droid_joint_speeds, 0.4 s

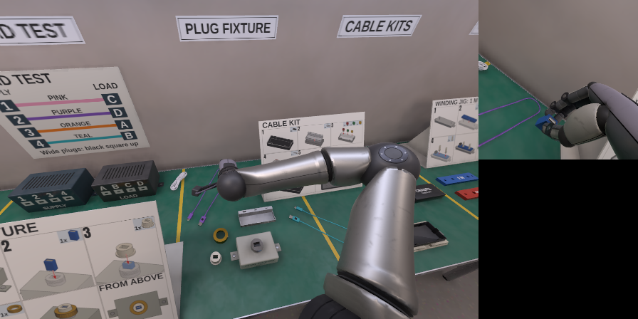R joints 131 58 46 129 41 74 -71, 519 -195 930, 37 -5 -93, 83 -43 35, 7, tips 12 28 104, 21 47 106, 5 49 105, -8 36 47. Torso joints 674. Base. Camera 126 -42 1357, 67 -37 -64, -48 -88 0

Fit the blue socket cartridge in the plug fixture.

[0.27, 0.57, -0.24, 0.32, -0.37, -0.21, -0.59, 1.00, 0.000, 0.000, 0.000, 0.000, 0.000, 0.000, 0.000, 0.000, 0.000, 0.000, 0.000, 0.000, 0.000, 0.000, 0.000, 0.000]
